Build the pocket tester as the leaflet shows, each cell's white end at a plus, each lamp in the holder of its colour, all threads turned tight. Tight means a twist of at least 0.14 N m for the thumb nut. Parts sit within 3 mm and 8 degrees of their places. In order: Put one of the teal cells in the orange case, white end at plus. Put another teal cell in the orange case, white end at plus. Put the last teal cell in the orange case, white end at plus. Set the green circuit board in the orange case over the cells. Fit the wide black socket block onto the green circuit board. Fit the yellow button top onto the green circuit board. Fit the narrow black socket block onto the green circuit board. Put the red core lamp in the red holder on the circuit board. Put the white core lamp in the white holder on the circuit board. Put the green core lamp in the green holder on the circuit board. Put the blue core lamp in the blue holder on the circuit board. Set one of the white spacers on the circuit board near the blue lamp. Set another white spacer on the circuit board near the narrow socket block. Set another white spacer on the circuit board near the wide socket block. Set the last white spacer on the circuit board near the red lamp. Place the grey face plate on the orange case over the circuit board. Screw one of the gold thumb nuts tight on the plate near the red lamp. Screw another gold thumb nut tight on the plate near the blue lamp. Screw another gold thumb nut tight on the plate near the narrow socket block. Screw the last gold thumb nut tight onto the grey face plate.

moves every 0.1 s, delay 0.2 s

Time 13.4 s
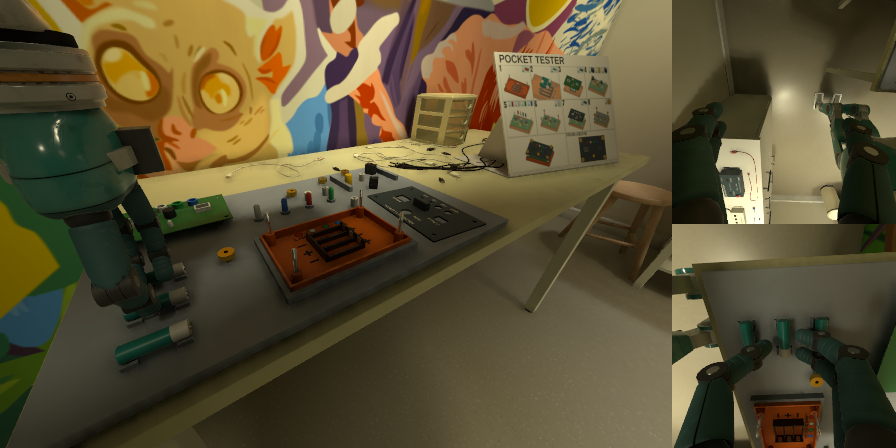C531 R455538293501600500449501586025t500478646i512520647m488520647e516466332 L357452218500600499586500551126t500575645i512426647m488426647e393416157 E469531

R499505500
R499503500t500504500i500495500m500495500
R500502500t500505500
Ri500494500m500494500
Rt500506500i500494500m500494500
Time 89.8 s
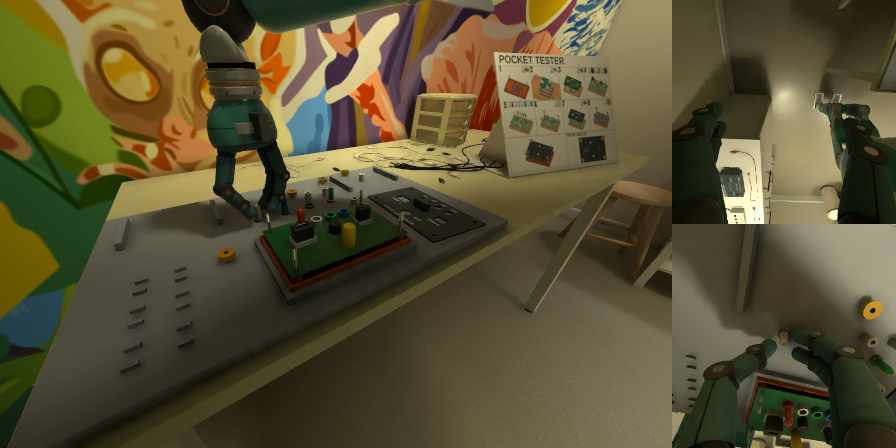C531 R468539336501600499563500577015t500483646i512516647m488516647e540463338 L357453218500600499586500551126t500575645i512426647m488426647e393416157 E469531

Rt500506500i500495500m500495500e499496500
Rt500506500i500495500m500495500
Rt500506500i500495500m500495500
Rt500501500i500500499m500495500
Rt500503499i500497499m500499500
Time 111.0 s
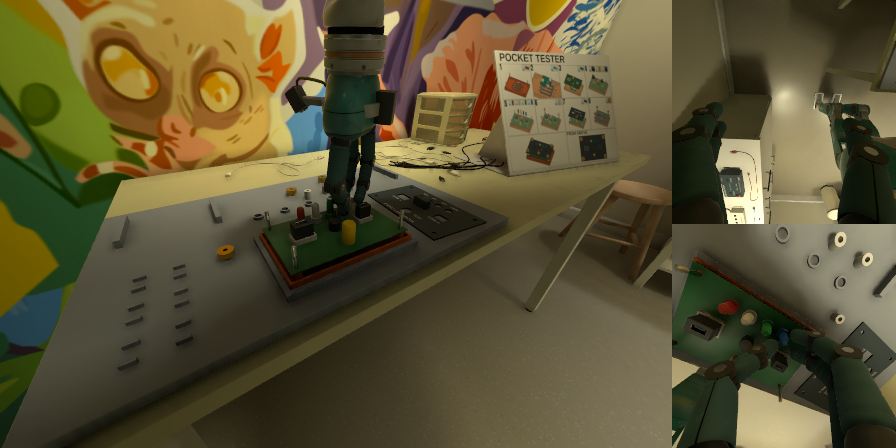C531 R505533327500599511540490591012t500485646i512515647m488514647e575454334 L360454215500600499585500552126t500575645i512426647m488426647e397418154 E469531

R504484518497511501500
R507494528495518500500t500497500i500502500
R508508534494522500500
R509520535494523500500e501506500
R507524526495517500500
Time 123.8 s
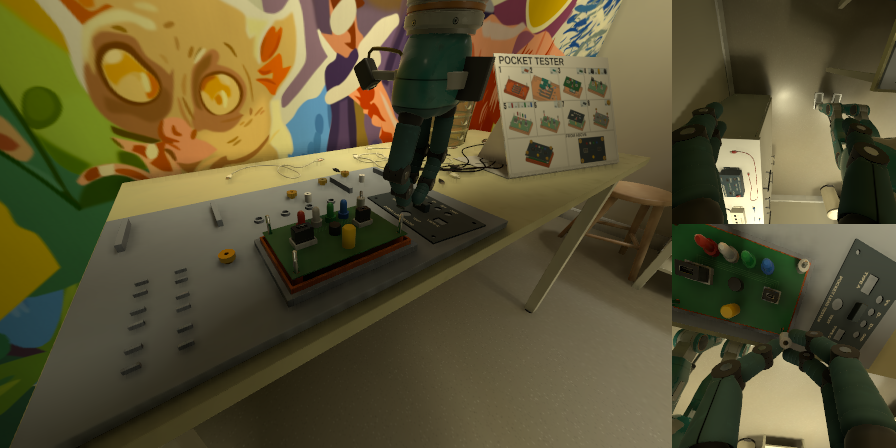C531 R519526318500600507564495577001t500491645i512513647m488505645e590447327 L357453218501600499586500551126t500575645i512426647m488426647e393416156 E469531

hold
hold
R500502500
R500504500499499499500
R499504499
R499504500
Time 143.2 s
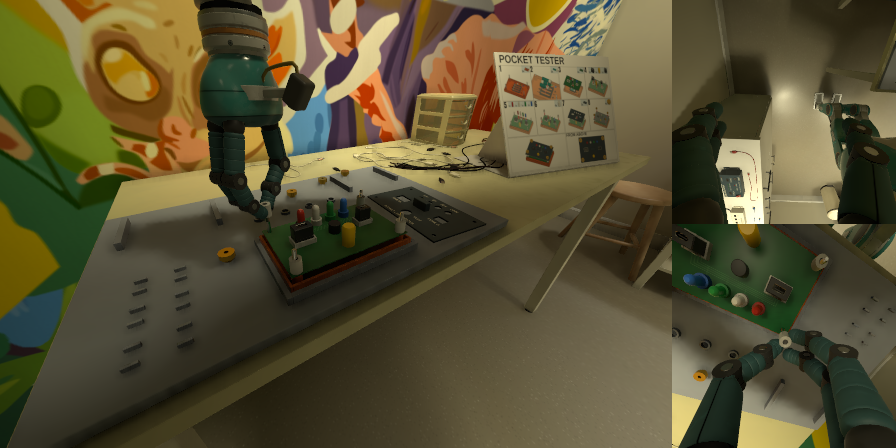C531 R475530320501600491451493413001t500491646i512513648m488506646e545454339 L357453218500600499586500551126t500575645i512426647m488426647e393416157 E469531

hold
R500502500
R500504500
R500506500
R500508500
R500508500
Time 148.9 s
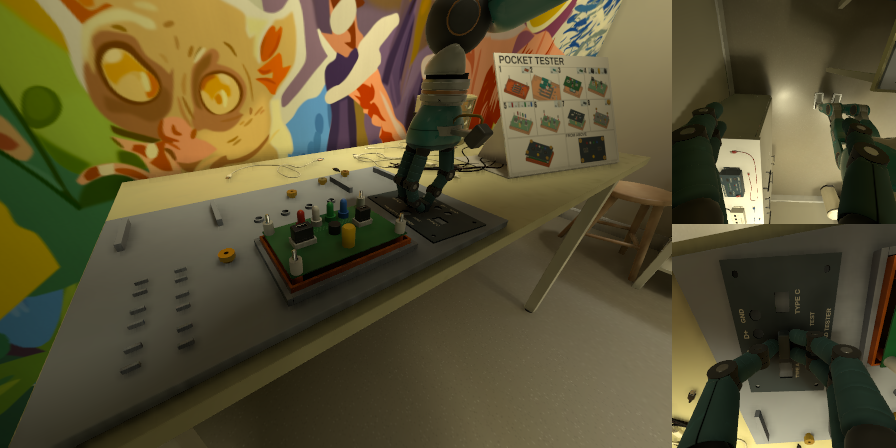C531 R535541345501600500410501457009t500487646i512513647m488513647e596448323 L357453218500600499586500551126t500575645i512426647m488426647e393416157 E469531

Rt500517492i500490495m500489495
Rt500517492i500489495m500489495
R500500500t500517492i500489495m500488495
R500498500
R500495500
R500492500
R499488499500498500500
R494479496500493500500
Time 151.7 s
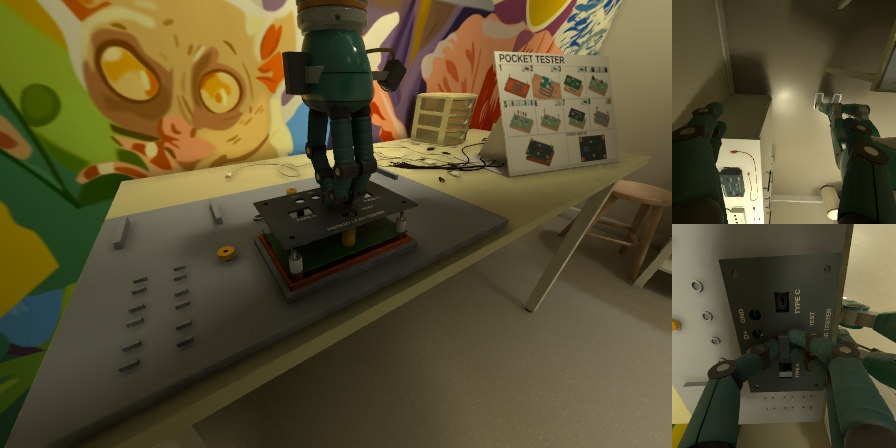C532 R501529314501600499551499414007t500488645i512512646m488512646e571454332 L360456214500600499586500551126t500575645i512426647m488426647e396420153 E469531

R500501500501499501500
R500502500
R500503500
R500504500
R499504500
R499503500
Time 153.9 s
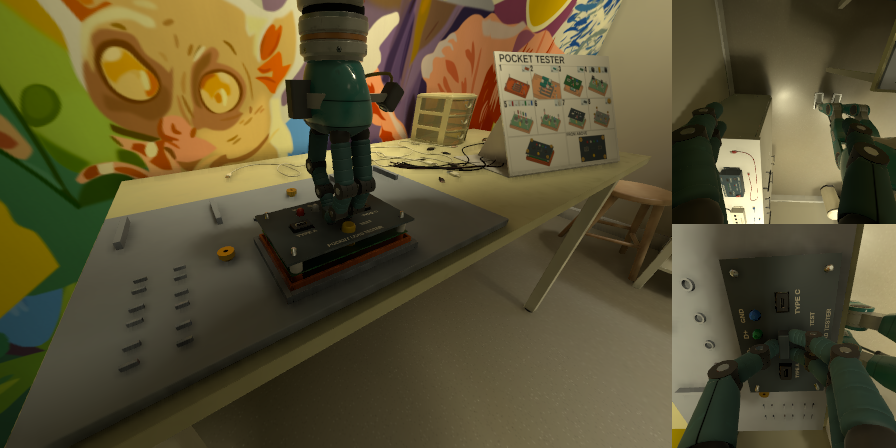C532 R501534314500600500551500414009t500487646i512513647m488513647e570456332 L360456214500600499586500551126t500575645i512426647m488426647e396420153 E469531

hold
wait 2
R500499500
R500496500i500499500
R500492500t500499500i500499500
R500485500i500500499
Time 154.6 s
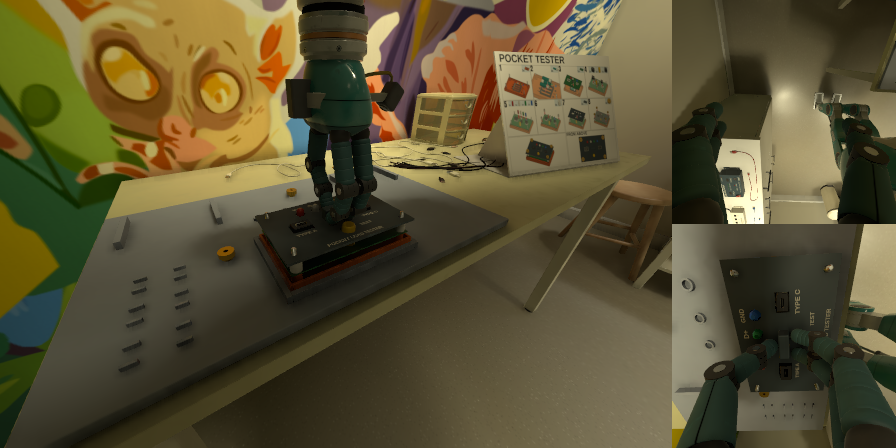C532 R501534314500600500551500414014t500484646i512516647m488515647e570456332 L360456214500600499586500551126t500575645i512426647m488426647e396420153 E469531

R499479500500498500500t500496500i500504500m500503500
R495478499500488500500t500494500i500506500m500506500e498487499
R490481497500475500500m500505500e490488500
R484486496500464500500
R481491496500457500500
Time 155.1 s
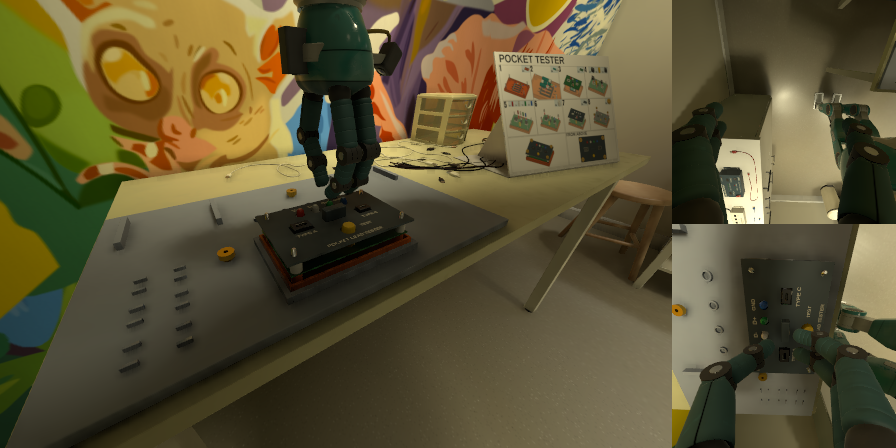C531 R495519318500600500567500426024t500479646i512520646m488520647e566446336 L357452218500600499586500551126t500575645i512426647m488426647e393416157 E469531

R480495496500455500500
R481498495500454500500
R481501495501453500500e478502502
R480503496501453500500e479502502
R480504496500453500500e478505501
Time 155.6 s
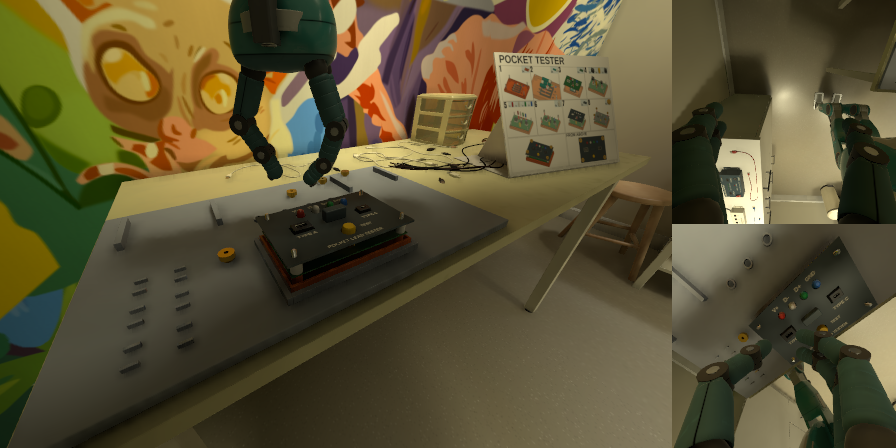C531 R484517316500600500600500503026t500478646i512521646m488521647e555448338 L357453218500600499586500551126t500575645i512426647m488426647e393416157 E469531

R480506495500454500500e479506501
R480508495501454500500
R481511496501454500500
R481513496500455500500
R481517495500456500500
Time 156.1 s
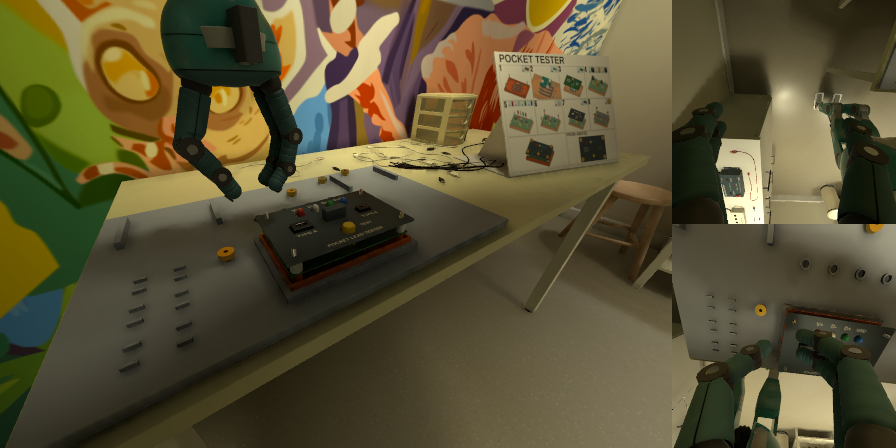C531 R474520314500600500568500574026t500478646i512521646m488521647e545450338 L357452218500600499586500551126t500575645i512426647m488426647e393416157 E469531

R483522496500459500500e482512498
R485525497500464500500e483512497
R489523498501475501500
R495521498500486501500
R498515500500494500500
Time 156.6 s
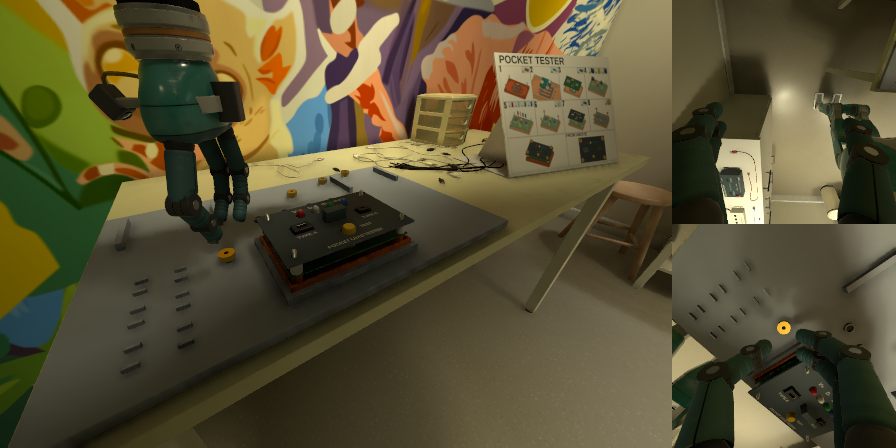C531 R464533312500600500496500600026t500478646i512521646m488521647e532459337 L357453218500600499586500551126t500575645i512426647m488426647e393416157 E469531

R499509500500498500500
hold
R500501500
hold
hold
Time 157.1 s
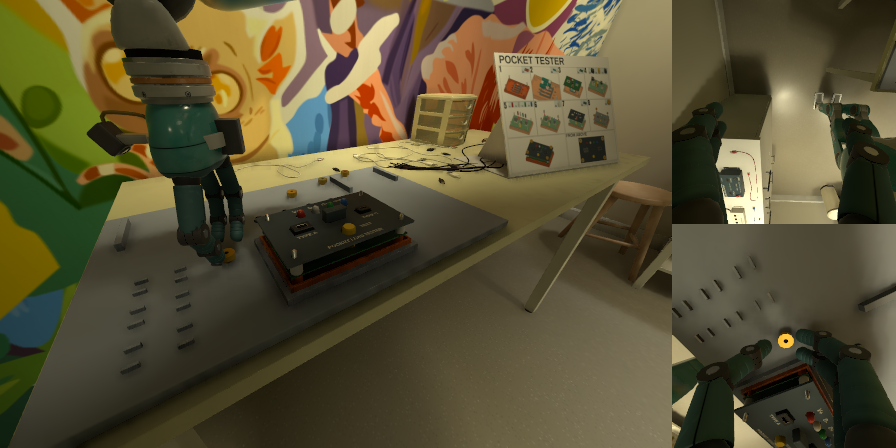C531 R464538311500600500490501599026t500478646i512521646m488521647e532462337 L357453218500600499586500551126t500575645i512426647m488426647e393416157 E469531

R501501500
R501503500
R501506500
R500507500
R499506500
R500505500
R500504500
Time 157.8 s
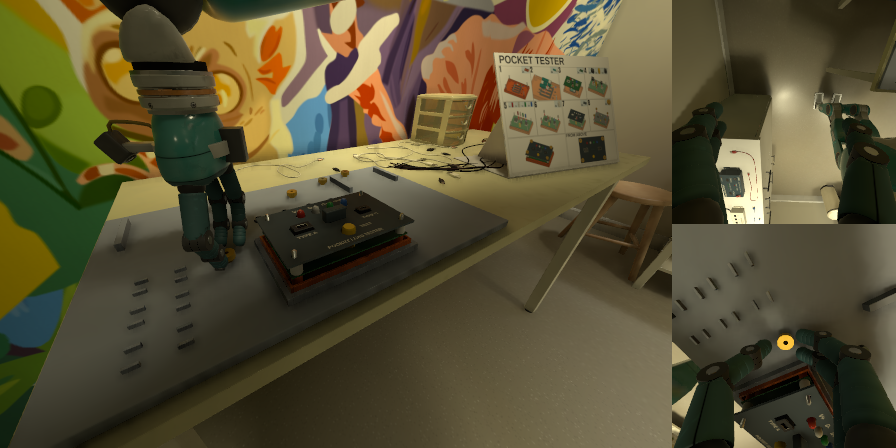C531 R464540311500600499490501599026t500478646i512521646m488521647e531463337 L357453218500600499586500551126t500575645i512426647m488426647e393416157 E469531

Rt500505500i500496500m500495500
Rt500506500i500495500
Rm500494500
Rt500506500i500495500m500494500
Rt500506500i500495500m500494500
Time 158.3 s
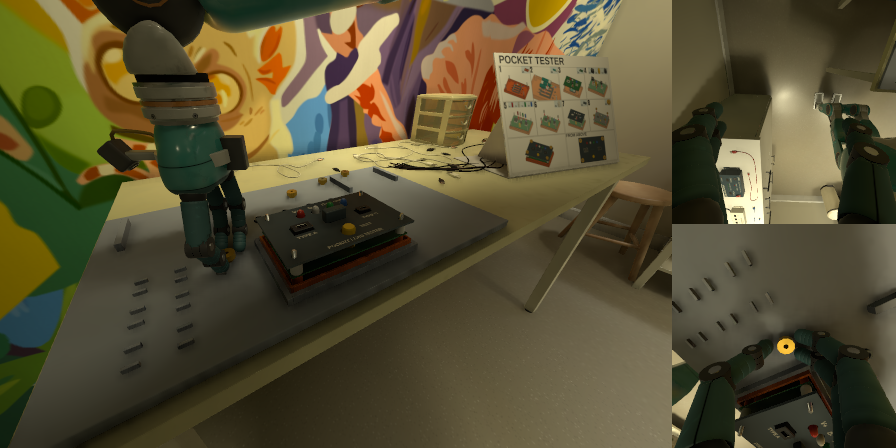C531 R464542311500600499490501599018t500482646i512517647m488517647e531464337 L357453218500600499586500551126t500575645i512426647m488426647e393416157 E469531

Rt500506500i500495500m500494500
Rt500503499i500499500m500498499
Rt500507497i500497499m500495498
Rt500511495i500494497m500493496
Rt500513494i500491496m500491496
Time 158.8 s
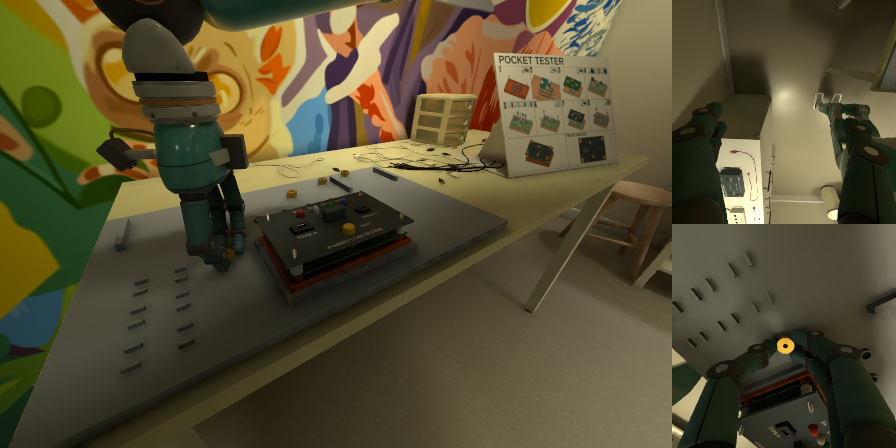C531 R464541311500600499490501599012t500484647i512514647m488513648e531464337 L357453218500600499586500551126t500575645i512426647m488426647e393416157 E469531

hold
R500499500m500491497
R500496500t500510496
R500492500500499500500
R501489500500496500500
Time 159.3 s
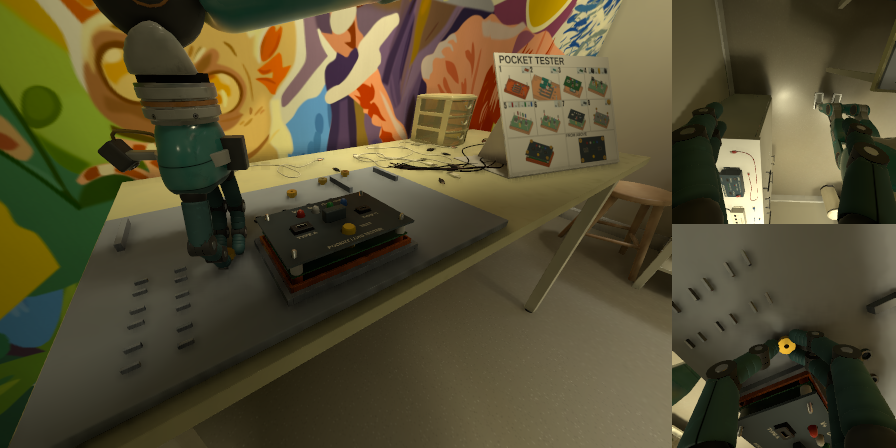C531 R464541311500600499490501599009t500487645i512513646m488512646e532463337 L357453218500600499586500551126t500575645i512426647m488426647e393416157 E469531

R504483502500490500500
R506478503500482500500
R510477505500471500500
R513480507500462500500
R515484509500457501500
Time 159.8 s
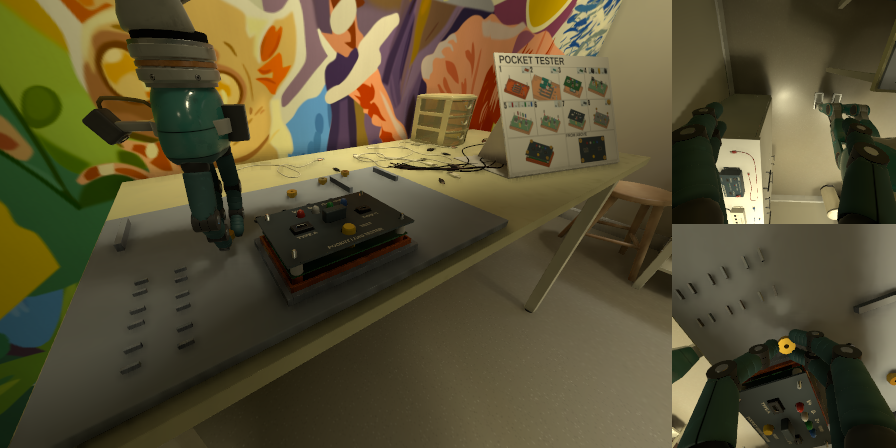C531 R466532313500600500469500595009t500487645i512513646m488512647e536458338 L357453218501600499586500551126t500575645i512426647m488426647e393416157 E469531

R515488508500455501500e519489502
R514493508501457501500
R513496507501461500500
R510499506500470500500
R507502504500479500500
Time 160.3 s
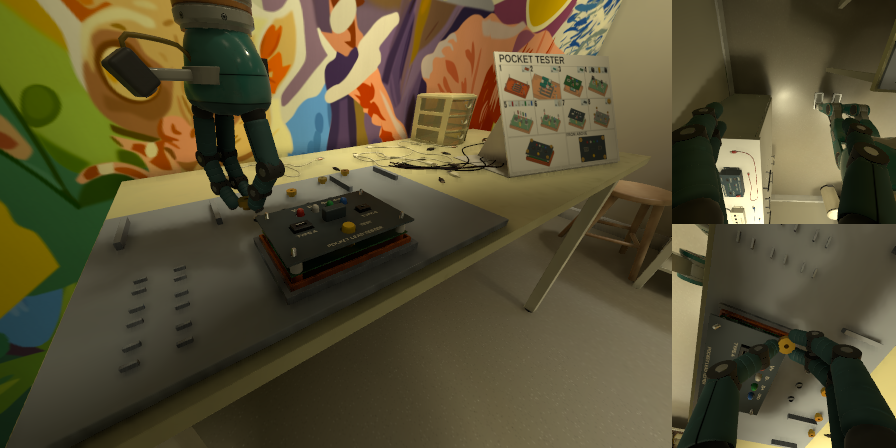C531 R474525317498600499410499543009t500487645i512513646m488512647e546453339 L357452218501600499586500551126t500575645i512426647m488426647e393416157 E469531

R504504502500488500500
R502504501500494500500
hold
hold
hold
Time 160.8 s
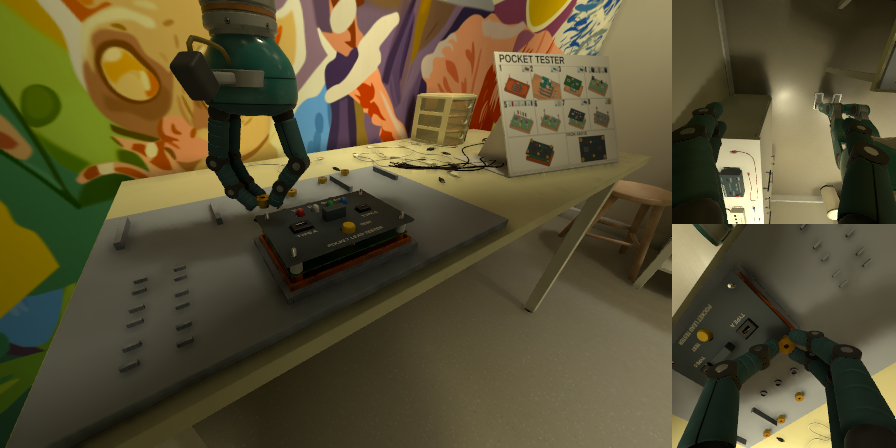C531 R477526318498600499401499516009t500487645i512513646m488512647e548453339 L357452218500600499586500551126t500575645i512426647m488426647e393416157 E469531

R500502500501500501500
R500503501502500502500
R501504501501500502500
R501504500
R500504500
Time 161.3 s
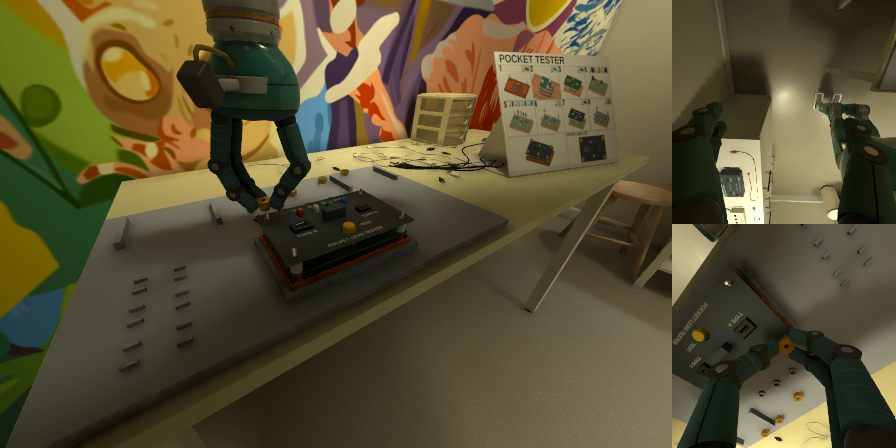C531 R477527319496600500401496515009t500487645i512513646m488512647e549454339 L357452218500600499586500551126t500575645i512426647m488426647e393416157 E469531

R500504500
R500504500
R500504500
hold
hold
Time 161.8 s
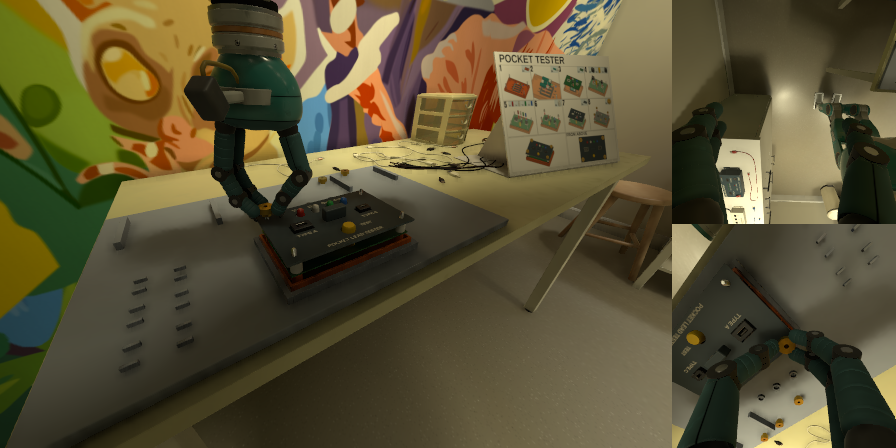C531 R477529319496600500401496515009t500487645i512513646m488512647e549455339 L357452218500600499586500551126t500575645i512426647m488426647e393416157 E469531

hold
R500500499500524500500
R499500499500549500500e496498500
R499500499500557500500
R499500499500557501500
R499500499500558501500
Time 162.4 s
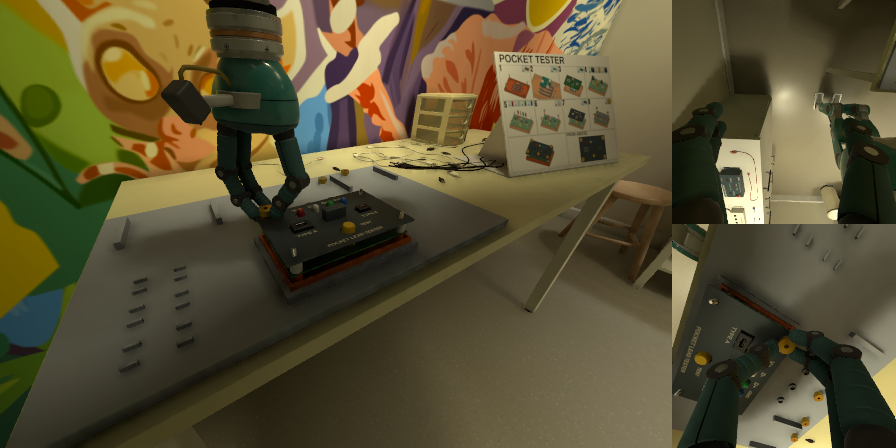C531 R477530318497600502419496559009t500487645i512513646m488512647e548455339 L357452218500600499586500551126t500575645i512426647m488426647e393416157 E469531

R499500499500558500500e494501500
R498500499500558500500
R498500500500558500500i500491496
R499500500500557501500
R499500501500557501500e494501499
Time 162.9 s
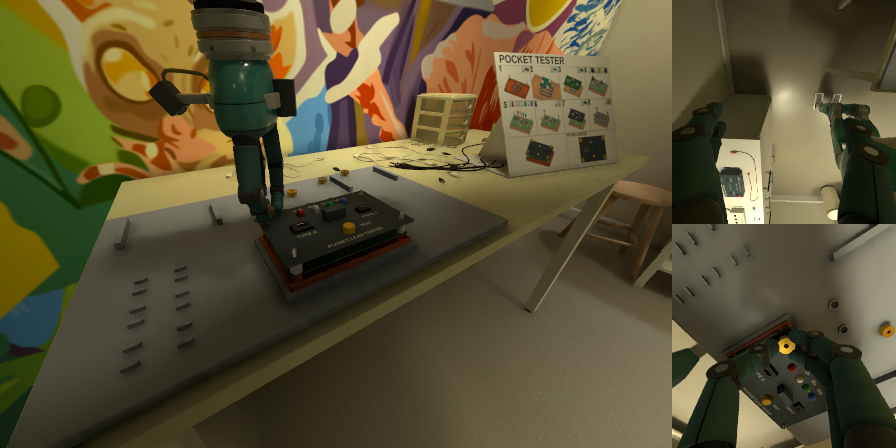C531 R476530318501600505505495600009t500487645i512513646m488512647e545457339 L357452218500600499586500551126t500575645i512426647m488426647e393416157 E469531

R499500501500558500500
R499500501500558500500
R499501501500558500500
R500500501500558500500e500501500
R500500501501558500500
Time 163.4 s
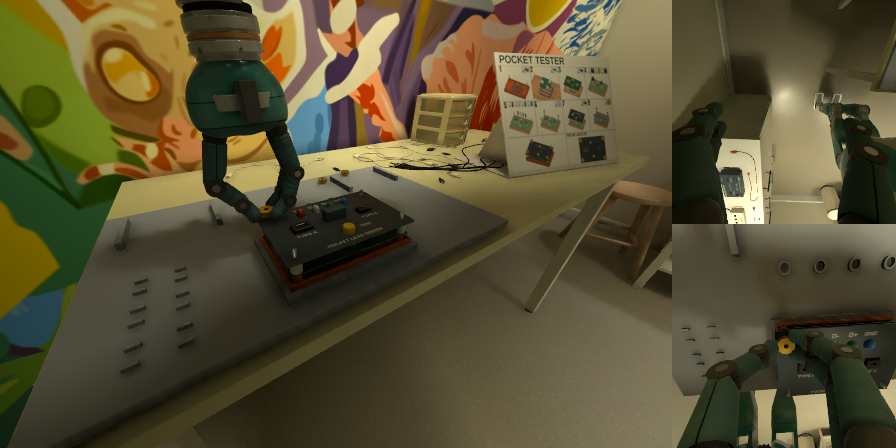C531 R476530318505600502595495531009t500487645i512513646m488512647e543459339 L357453218500600499586500551126t500575645i512426647m488426647e393416157 E469531

R501501502501558500500
R501500502500557501500
R501500501500557501500e507500501
R502501501500558500500
R502500501500558500500
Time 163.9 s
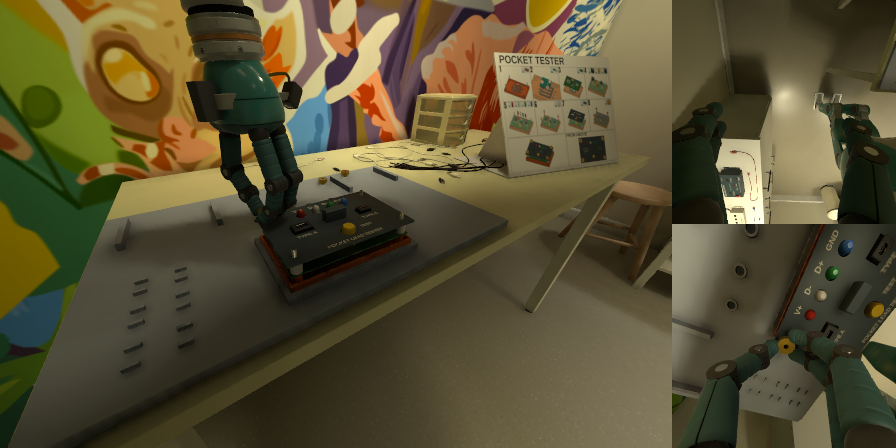C531 R476530319504600497571495429009t500487645i512513646m488512647e545460339 L357453218501600499586500551126t500575645i512426647m488426647e393416157 E469531

R502500500500558500500
R502501500500558501500e507499500
R502500500500557501500
R502500499500554500500t500508497i500494498m500493497
R501500499499534500500t500503499i500498499m500498499
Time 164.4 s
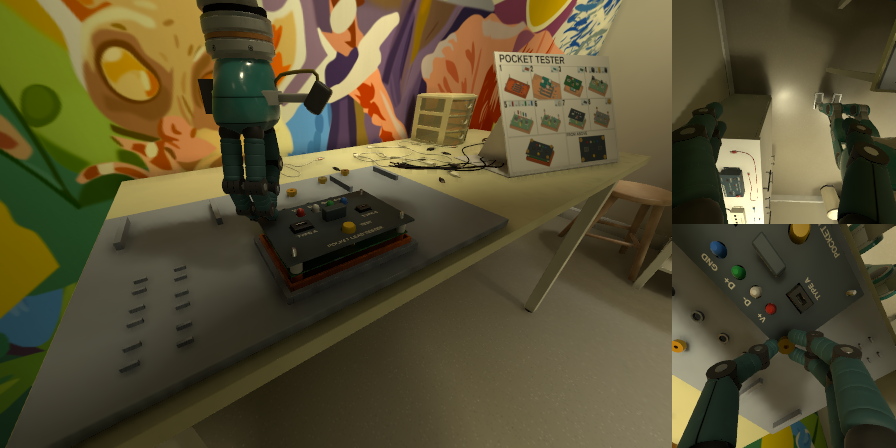C531 R476530319500600496479496402009t500487645i512513646m488512647e548460339 L357452218500600499586500551126t500575645i512426647m488426647e393416157 E469531

Rt500499500i500501500m500501500
R500500500500501500500t500498500i500502500m500502500
Rt500497500i500503500m500503500
R500500500t500496500i500504500m500504500
Rt500495500i500506500m500506500
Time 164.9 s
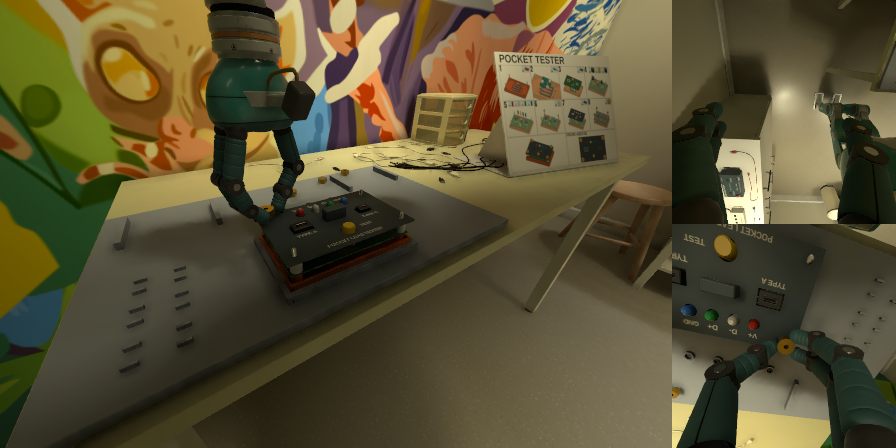C531 R477530319498600496434496425014t500484646i512515646m488515647e549461339 L357452218500600499586500551126t500575645i512426647m488426647e393416157 E469531

Rt500497500i500503501m500504500
hold
hold
R500500500500496500500
R500499500500476500500
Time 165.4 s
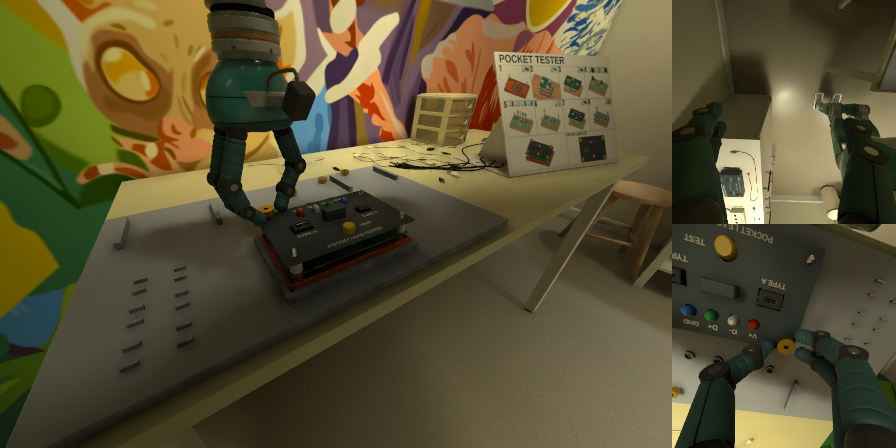C531 R477530319498600496434496425023t500480646i512520647m488520647e549461339 L357452218500600499586500551126t500575645i512426647m488426647e393416157 E469531

R499499500500453500500
R498499500501443499500e493496500
R498499500501442499500
R498499500500442500500
R499500499500441500500
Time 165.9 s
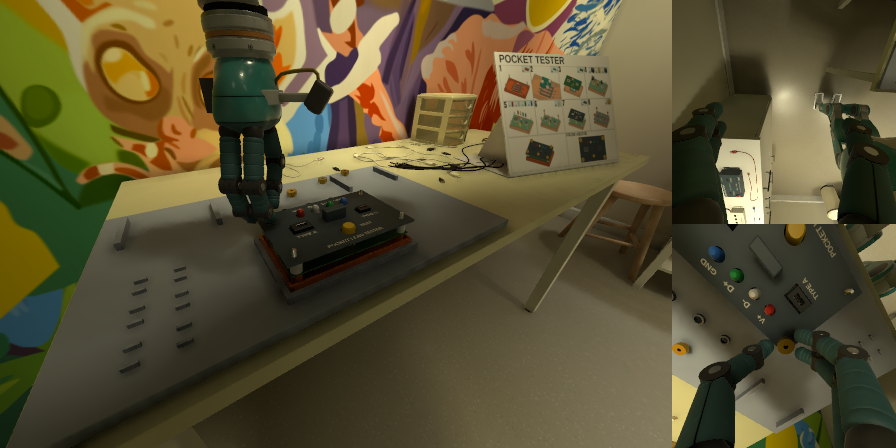C531 R476529319501600496498496400023t500480646i512519647m488520647e548460339 L357452218500600499586500551126t500575645i512426647m488426647e393416157 E469531

R500500499500441500500e495496500
R499500499500441500500
R499499499500442500500
R500499499501442500500
R500500499500441500500
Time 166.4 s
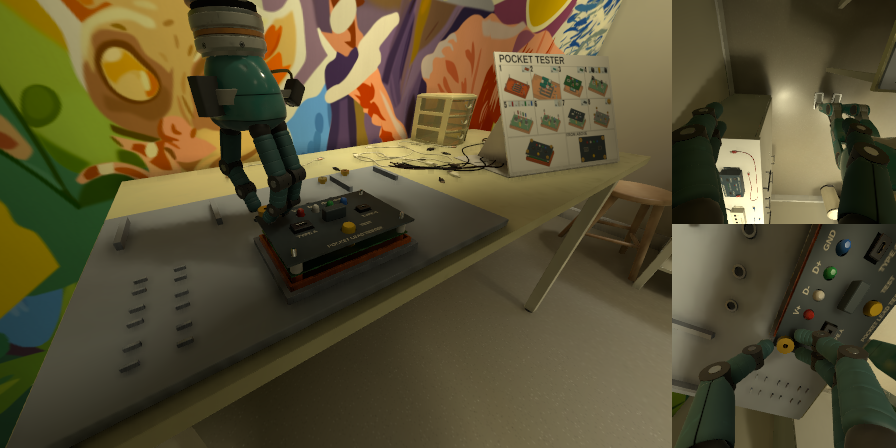C531 R476529319504600499593495464023t500480646i512519647m488520647e544459339 L357452218501600499586500551126t500575645i512426647m488426647e393416157 E469531

R500500499500441499500e498496500
R500500499500441500500
R500500498500441500500
R501500499500442500500
R501500500500442499500e503495500
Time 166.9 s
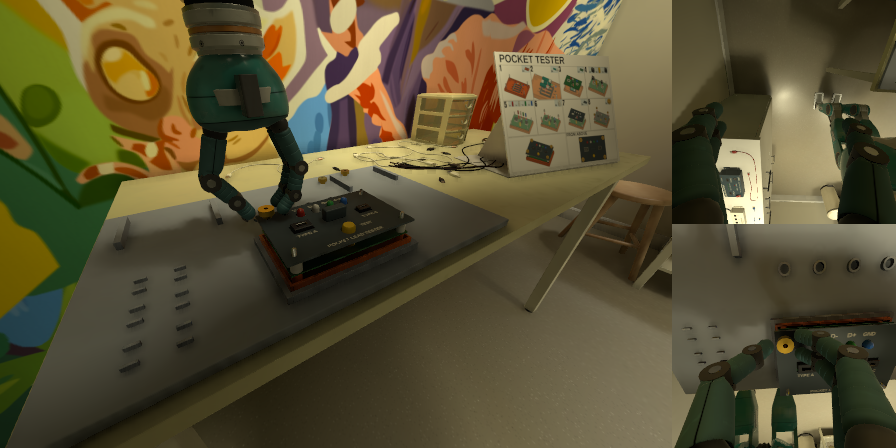C531 R476529318503600503572496569023t500480646i512519647m488520647e544458339 L357452218500600499586500551126t500575645i512426647m488426647e393416157 E469531

R502500500500442499500
R501499500500441500500
R501500500500441500500
R501500500500441499500
R502501500500442499500e504496500
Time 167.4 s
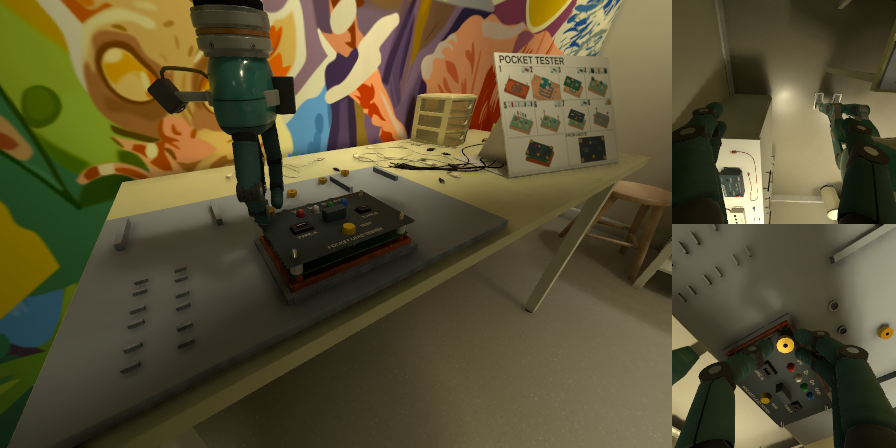C531 R476529318500600504481496598023t500480646i512519647m488520647e546457339 L357453218500600499586500551126t500575645i512426647m488426647e393416157 E469531

R501500501500442500500t500505500i500495500m500495500
R501500501500441500500t500506500i500494500m500494500
R500501501500445499500t500506500i500494500m500494500
R500500501500466499500t500506500i500494500m500494500
Rt500503499i500498499m500498499
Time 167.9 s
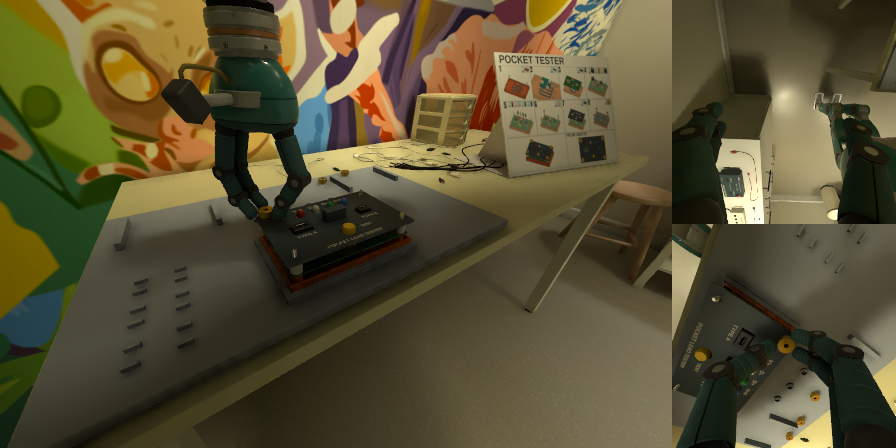C531 R477530319497600501401497517013t500484646i512515647m488515647e548456339 L357453218500600499586500551126t500575645i512426647m488426647e393416157 E469531

R500500500500498500500t500507497i500495498m500496498
Rt500510495i500492496m500493497
Rt500511495i500491496m500492497
R500500500500505500500t500512495i500491497m500491497
R499500500500525500500e498497500
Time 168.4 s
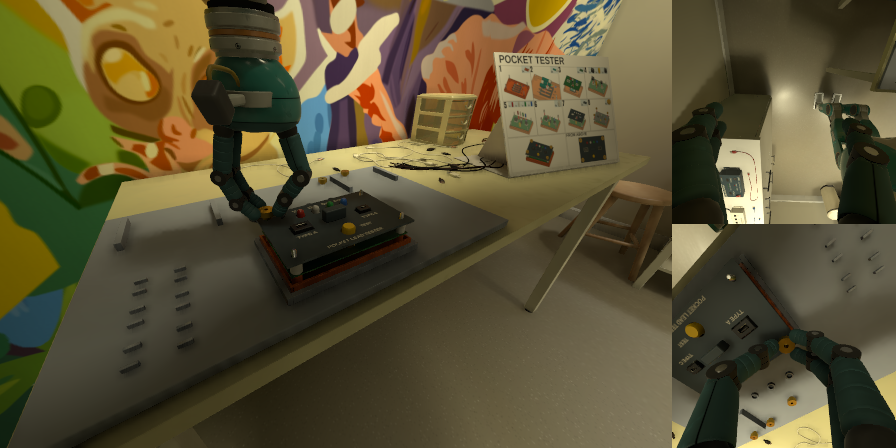C531 R477530319497600500400497506010t500486646i512513647m488514647e549456339 L357453218500600499586500551126t500575645i512426647m488426647e393416157 E469531

R499499499500547501500
R499499499500557501500
R499500499500559500500
R499500500500559500500e495500500
R499500500500559501500
